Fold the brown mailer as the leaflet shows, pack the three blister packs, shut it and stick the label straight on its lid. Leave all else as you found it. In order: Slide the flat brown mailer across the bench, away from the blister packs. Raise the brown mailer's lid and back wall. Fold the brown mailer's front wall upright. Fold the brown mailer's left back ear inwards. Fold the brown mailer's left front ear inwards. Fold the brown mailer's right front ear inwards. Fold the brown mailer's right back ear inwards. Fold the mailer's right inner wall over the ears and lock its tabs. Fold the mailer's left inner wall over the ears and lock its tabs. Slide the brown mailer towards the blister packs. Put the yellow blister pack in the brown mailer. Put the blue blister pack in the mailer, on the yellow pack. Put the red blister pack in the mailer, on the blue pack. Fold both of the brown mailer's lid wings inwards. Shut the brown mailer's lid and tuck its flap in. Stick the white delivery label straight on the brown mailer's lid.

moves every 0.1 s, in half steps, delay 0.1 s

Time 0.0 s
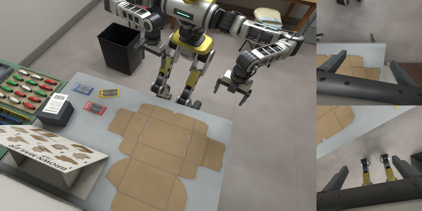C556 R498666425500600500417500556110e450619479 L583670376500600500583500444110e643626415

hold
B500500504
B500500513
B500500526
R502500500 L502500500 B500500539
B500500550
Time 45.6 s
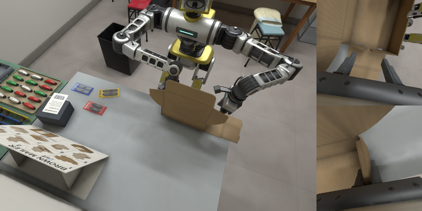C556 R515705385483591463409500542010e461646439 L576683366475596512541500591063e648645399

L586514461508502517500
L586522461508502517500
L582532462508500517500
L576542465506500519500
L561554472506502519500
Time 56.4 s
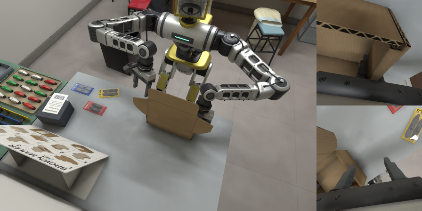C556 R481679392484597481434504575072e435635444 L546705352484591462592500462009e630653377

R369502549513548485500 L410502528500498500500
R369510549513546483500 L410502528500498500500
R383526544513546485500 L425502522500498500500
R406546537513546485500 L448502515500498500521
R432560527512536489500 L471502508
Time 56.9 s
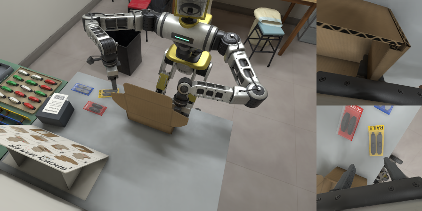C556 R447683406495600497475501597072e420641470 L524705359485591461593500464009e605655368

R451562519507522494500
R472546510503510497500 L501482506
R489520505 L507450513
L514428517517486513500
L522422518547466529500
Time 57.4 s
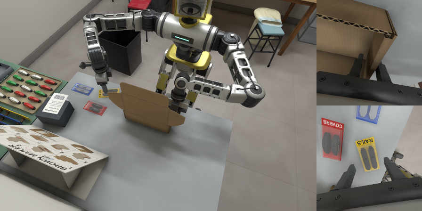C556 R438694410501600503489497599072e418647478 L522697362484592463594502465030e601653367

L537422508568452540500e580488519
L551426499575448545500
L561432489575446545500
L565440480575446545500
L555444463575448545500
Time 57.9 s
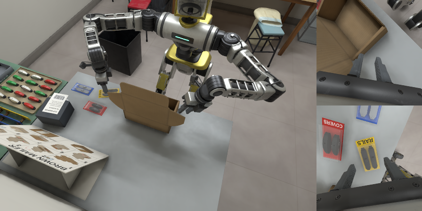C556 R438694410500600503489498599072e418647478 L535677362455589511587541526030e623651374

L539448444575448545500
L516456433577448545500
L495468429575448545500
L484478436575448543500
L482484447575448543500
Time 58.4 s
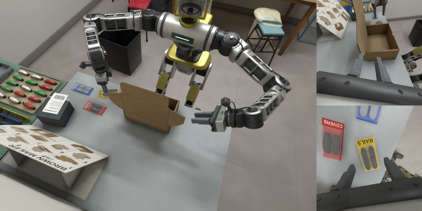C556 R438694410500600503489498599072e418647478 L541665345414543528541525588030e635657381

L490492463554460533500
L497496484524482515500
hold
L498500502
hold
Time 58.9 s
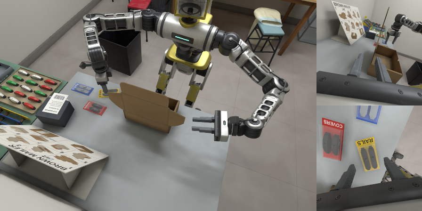C556 R438694410500600503489498599072e418647478 L539663339403519517517499599030e638662384

hold
hold
R500498502 L498502502
hold
L500500502
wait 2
R498518500498500500497
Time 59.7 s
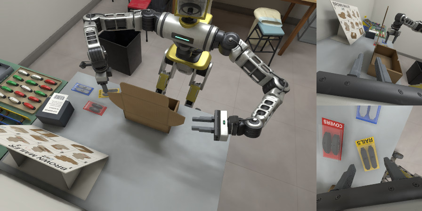C556 R438693410500600503489498599072e418647478 L539664339403519517517499598030e638662385

R498538500496500501496
R500548500496500501497
R500546498
R500540500498498500497
R500532500
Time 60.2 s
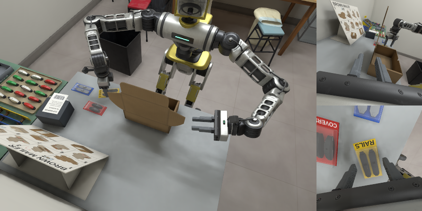C556 R437704410500600500489500599063e418650479 L539664339403519517517499598030e638662385

R500518500500500500500
hold
hold
R500498500500500500497
R500498500500500500496
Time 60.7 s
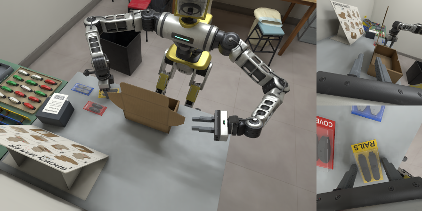C556 R438707410500600500488500599060e418651480 L539664339403519517517499598030e638662385

R500500500500500500497
hold
R500500500500500500497
Re500490498
R500500500500500500497 Le502494500
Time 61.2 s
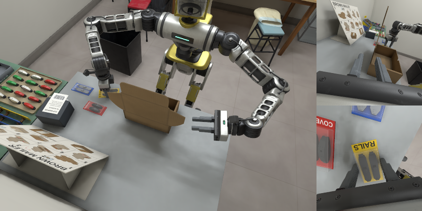C556 R438707410500600500488500599054e418651480 L538664339403519517517499598030e638662385

hold
hold
hold
hold
hold
R500458500500502500500
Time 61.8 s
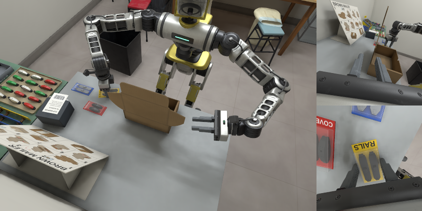C556 R437707410500600500488500599052e418650480 L539664339403519517517499598030e638661385

R503416497500504500500
R524390489500514500500
R554386474500524500500
R596414454500526500500
R632452438500528500500
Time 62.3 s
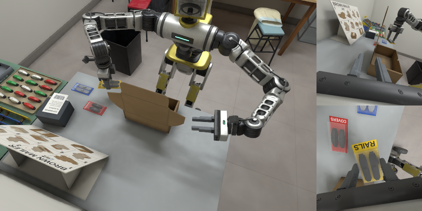C556 R446683406500600499502501600052e419643474 L538664339403519517517499598030e638661385

R648474429500528500500
R650484428500528500500e576470379
R647492431500528498500
R636504438500528498500
R608528452500522498500
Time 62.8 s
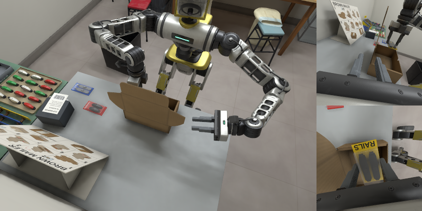C556 R485677386500600500527500596052e436635442 L539664339403519517517499598030e638661384

R577544467498514498500
R537534484
R511514494
hold
hold
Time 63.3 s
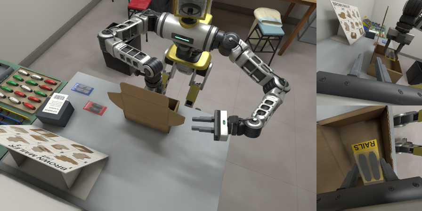C556 R499683380500600500536500593052e448637430 L538664339403519517517499598030e638661384

R497522497
R499544494
R499558494
R500560498
R500562500
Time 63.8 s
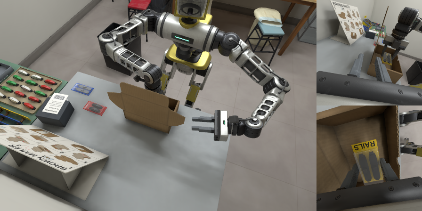C556 R499693379500600500536500593052e448641430 L539664339403519517517499598030e638661384

R500560500
R500546500
R498532500500500500513
R500516500
hold
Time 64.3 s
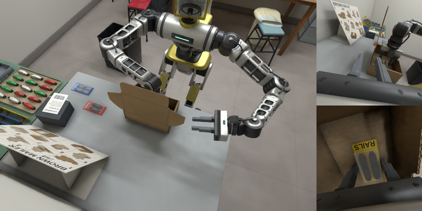C556 R499706379500600500536500593065e448648430 L539664339403519517517499598030e638661384

hold
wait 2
R500448500
R498396500
R485374505
R464382512
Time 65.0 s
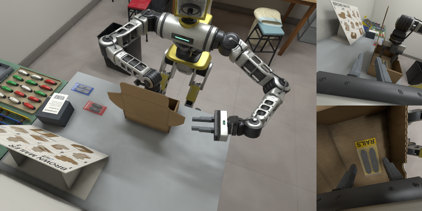C556 R499695379500600499536501593065e448643430 L539664339403519517517499598030e638661384

R420414528
R380454542500498502507
R357486550
R352502553502500500500e421510599
R350508553e432514603
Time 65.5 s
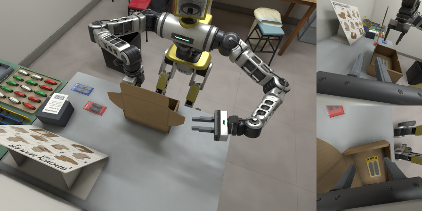C556 R474675388500600499535501594072e433636446 L538664339403519517517499598030e638661385

R350510553e448514597
R351510551
R351510551
R353516550
R361524549
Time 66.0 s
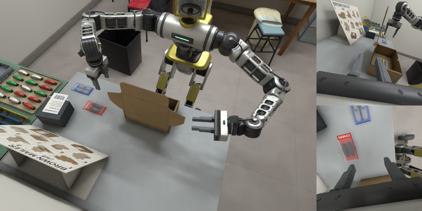C556 R433678404501600500535500594072e420640473 L539664339403519517517499598030e638661385

R382540540500498502500
R404556531
R427564524
R449558517
R473534510
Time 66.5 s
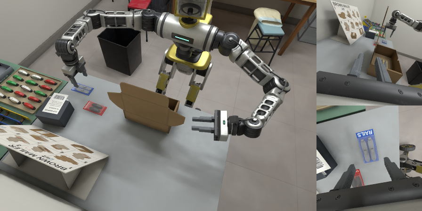C556 R403690415500600500535500594072e418645485 L538664339403519517517499598030e638661385

R492512502
hold
hold
R500516500500500500497
R500534502500500500496
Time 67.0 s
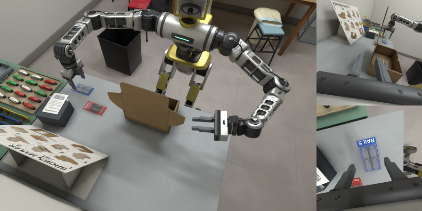C556 R400695416500600500535500594072e417647486 L539664339403519517517499598030e638661385

R498544502500500500497
R498542502
R500536502500502500497e499500504
R500528502e500500502
R500514500
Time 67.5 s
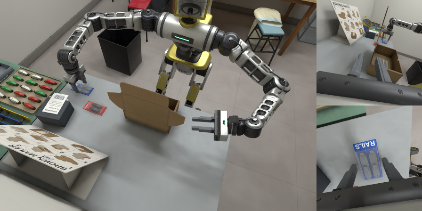C556 R400705417500600500535500594063e417649487 L538664339403519517517499598030e638661385

R500506500
hold
R500500500500500500497
R500500500500500500496
R500500500500500500497
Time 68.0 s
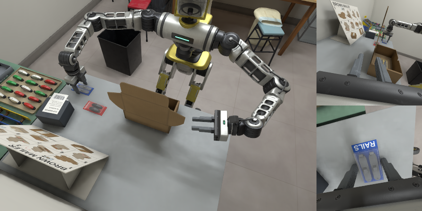C556 R400707417500600500535500594060e417649487 L539664339403519517517499598030e638661385

hold
R500500500500500500497
hold
R500500500500500500497
hold
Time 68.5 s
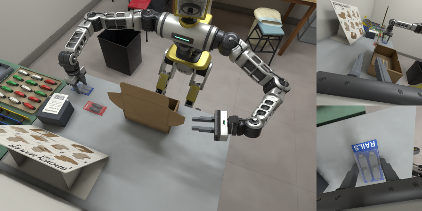C556 R400707417500600500535500594054e417649487 L538664339403519517517499598030e638661385

hold
hold
R500464500
R502428500
R511404495
R528400490
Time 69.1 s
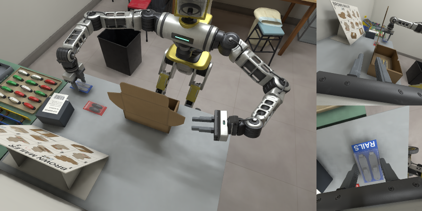C556 R400699417500600500535500594052e417647487 L538664339403519517517499598030e638661385

R571418476
R610442462
R635466452e509480449
R646484448
R648492447
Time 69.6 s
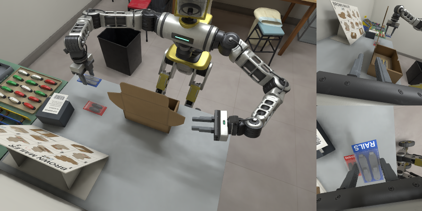C556 R422680408499600500535500594052e418641478 L538664339403519517517499598030e638661384

R648492447
R648490447
R648490447e550482403
R644492448e561480405
R641494451e572480409
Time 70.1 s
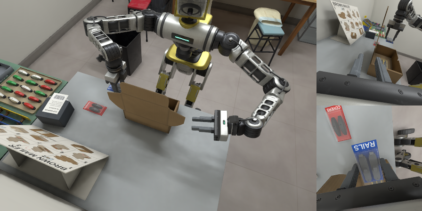C556 R463677393499600500535500594052e428637454 L538664339403519517517499598030e638661384

R628502456
R610512462
R585530469
R560542477
R530530489
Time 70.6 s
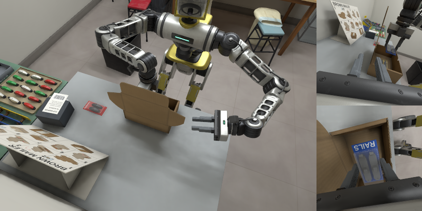C556 R495680381499600500535500594052e446635432 L539664339403519517517499598030e638661384

R507510496
hold
hold
R500500500
hold
R500514500
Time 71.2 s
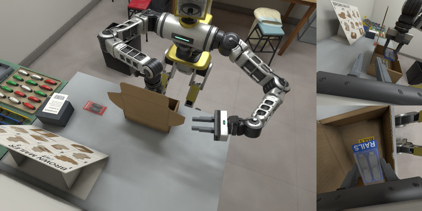C556 R499684379500600500535500594052e449637430 L539664339403519517517499598030e638661384

R500538500
R500558500
R500566500
R500562500
R500550500
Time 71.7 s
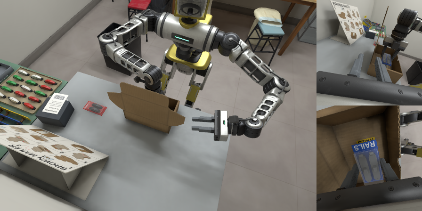C556 R499695379500600500535500594052e448643430 L538664339403519517517499598030e638661384

R500532500500500500513
R500514500
hold
hold
hold
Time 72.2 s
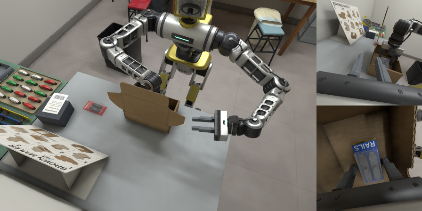C556 R499702379500600500535500594065e448647430 L539664339403519517517499598030e638661384

hold
R500452500
R496402501
R481384508
R457392520
R416426537500500500500
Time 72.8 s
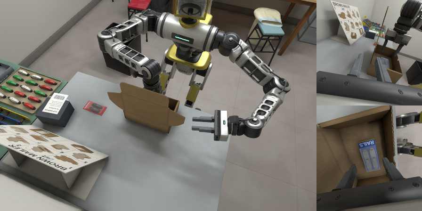C556 R496682380500600500535500594065e447638431 L539664339403519517517499598030e638661385

R382462550500500500507
R365488556
R362502555500502500500
R359508541
R355510521e459510574
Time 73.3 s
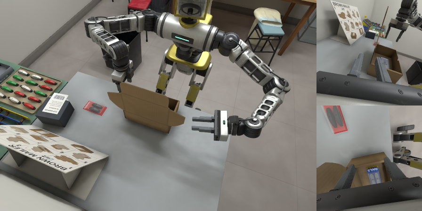C556 R463675394500600499536501593072e428636453 L539664339403519517517499598030e638661385

R360516486
R369524455
R392544446
R420562452
R452574467
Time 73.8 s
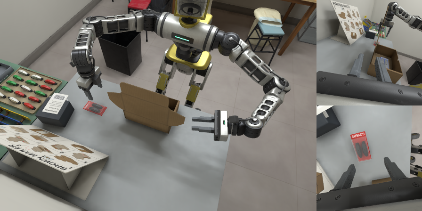C556 R428683388501600500536500593072e424640460 L538664339403519517517499598030e638661385

R475572481
R492544490
hold
hold
hold
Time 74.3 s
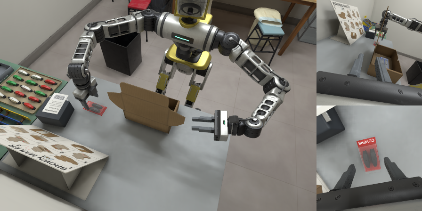C556 R423694385500600500536500593072e425645457 L539664339403519517517499598030e638661385

R500518500500502500497
R500536500500502500496
R498544502500500500497
R498542502
R498538502500500500497
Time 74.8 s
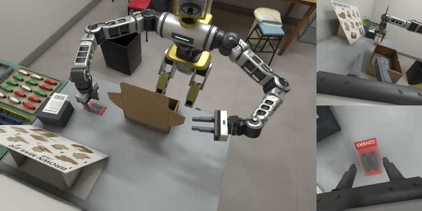C556 R423702385500600500537500593066e425648457 L539664339403519517517499598030e638661385

R500530502
R500516500
hold
hold
R500498500500500500497
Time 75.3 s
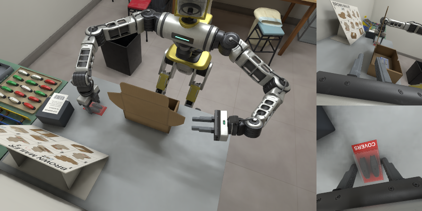C556 R423707385500600500537500593063e425651458 L538664339403519517517499598030e638661385

R500498500500500500496
R500500500500500500497
hold
R500500500500500500497
hold
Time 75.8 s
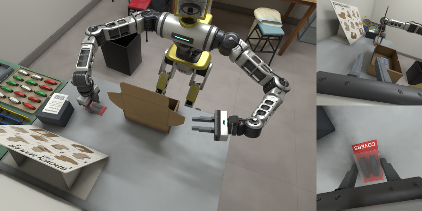C556 R423707385500600500537500593054e425651457 L538664339403519517517499598030e638661385

R500500500500500500497
hold
hold
hold
R500460500
R502420502
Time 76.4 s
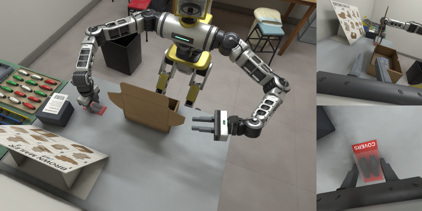C556 R423706385500600500537500593052e425651457 L538664339403519517517499598030e638661385

R519392510500500500497
R540386522500500500508
R581406544e491456526
R621436559
R647462544502498500500
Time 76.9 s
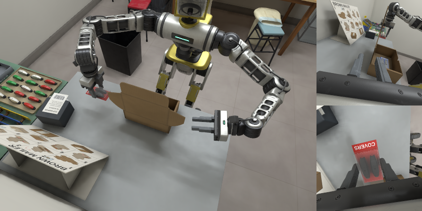C556 R436679392499600499537501593052e424640461 L538664339403519517517499598030e638661385

R660480512
R663492477
R659500449
R647508441
R630518447
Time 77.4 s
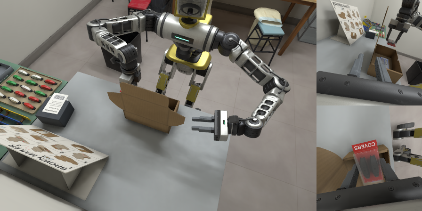C556 R479675388499600500536500593052e433635446 L538664339403519517517499598030e638661384

R601536457
R573548470
R537536484
R511512495
hold
